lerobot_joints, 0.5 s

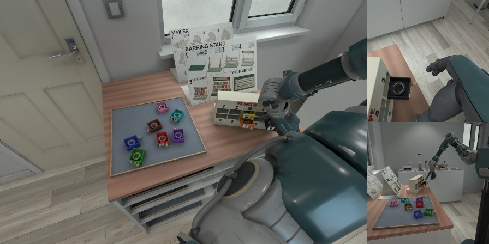R joints 30 132 -83 122 -109 59 8, 92 -617 945, 26 -38 -89, -96 -19 -20, 93, tips 15 -7 124, 24 100 126, 7 101 125, -10 40 66, -22 39 60. Torso joints 701. Base. Head -50 48. Camera 101 -67 1421, 43 -51 -74, -77 -64 0
{"j1.pos": 30.2, "j2.pos": 131.8, "j3.pos": -83.1, "j4.pos": 121.8, "j5.pos": -108.5, "j6.pos": 59.1, "j7.pos": 8.2, "grip.pos": 96, "thumb_x.pos": 14.8, "thumb_y.pos": -7.0, "thumb_z.pos": 124.3, "index_x.pos": 23.7, "index_y.pos": 100.4, "index_z.pos": 125.6, "middle_x.pos": 6.6, "middle_y.pos": 100.7, "middle_z.pos": 125.2, "ring_x.pos": -9.8, "ring_y.pos": 40.0, "ring_z.pos": 66.3, "little_x.pos": -21.6, "little_y.pos": 39.4, "little_z.pos": 59.6, "t1.pos": 701.0, "forward.pos": 0.0, "left.pos": 0.0, "turn_left.pos": 0.0, "pan.pos": -50.0, "tilt.pos": 47.7}

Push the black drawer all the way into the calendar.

{"j1.pos": 35.6, "j2.pos": 136.2, "j3.pos": -83.0, "j4.pos": 115.6, "j5.pos": -89.3, "j6.pos": 58.5, "j7.pos": 6.6, "grip.pos": 96, "thumb_x.pos": 14.9, "thumb_y.pos": -6.9, "thumb_z.pos": 124.3, "index_x.pos": 23.7, "index_y.pos": 100.1, "index_z.pos": 125.7, "middle_x.pos": 6.6, "middle_y.pos": 101.0, "middle_z.pos": 125.2, "ring_x.pos": -9.9, "ring_y.pos": 40.1, "ring_z.pos": 66.7, "little_x.pos": -21.4, "little_y.pos": 39.4, "little_z.pos": 59.7, "t1.pos": 701.0, "forward.pos": -0.1, "left.pos": 0.1, "turn_left.pos": 0.0, "pan.pos": -49.9, "tilt.pos": 47.7}
